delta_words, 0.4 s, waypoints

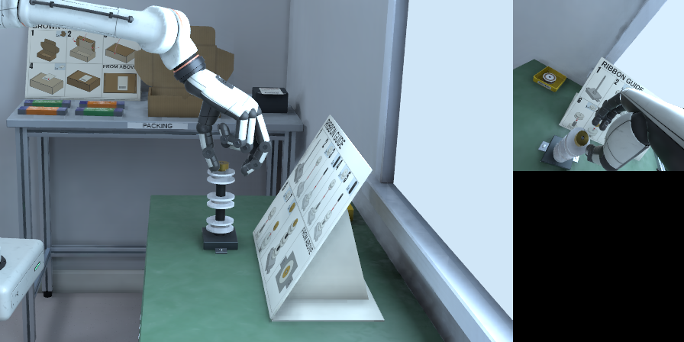R -35 442 1637, 0 100 0, 100 0 -8, 42, tips 22 35 177, 34 98 178, 9 99 178, -14 57 93, -30 55 85. Camera 621, 1 27 96, 100 -4 0

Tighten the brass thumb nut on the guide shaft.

R left 18 down 2 away 30 ccw 15 open 1t500500500i500500500m500501500r500500500l500500500
